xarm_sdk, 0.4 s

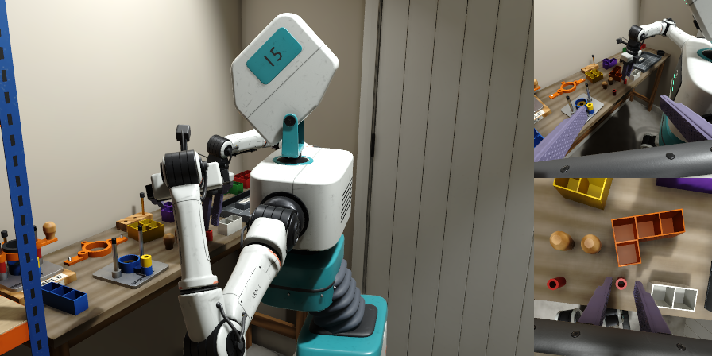R 389 -221 893, 17 -5 -98, -29 -96 0, 39. L 236 232 1148, 32 -83 -46, -89 -43 16, 128. Base. Camera -239 1263 1515, 27 -92 -28, -96 -29 0
right.set_servo_cartesian([388.8, -221.5, 893.2, -179.9, -9.9, -16.6])
right.set_gripper_position(258)
left.set_servo_cartesian([236.5, 231.5, 1147.8, 160.3, -60.7, -46.9])
left.set_gripper_position(850)
base.move(0.0, 0.0, 0.0)

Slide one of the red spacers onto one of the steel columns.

right.set_servo_cartesian([390.1, -218.6, 871.1, -180.2, -10.3, -17.1])
left.set_servo_cartesian([236.6, 231.4, 1147.9, 160.3, -60.7, -46.9])
